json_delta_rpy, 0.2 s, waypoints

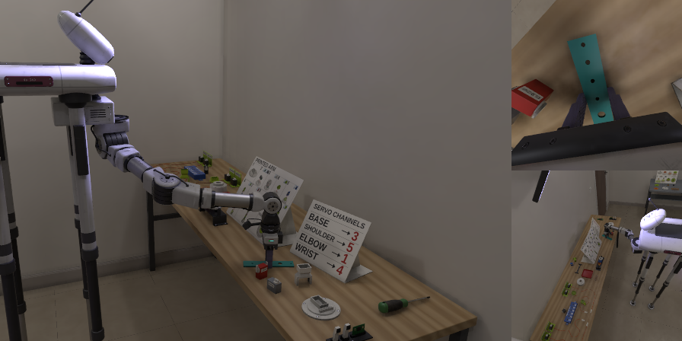R 689 -478 12, -1 0 -100, 40 92 -1, 39. Base. Camera 3 -1717 741, 43 86 -27, 90 -44 3

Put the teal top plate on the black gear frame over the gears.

{"arm": {"position": {"x": 0.0, "y": 0.0, "z": 18.0}, "grip": 0.27}}
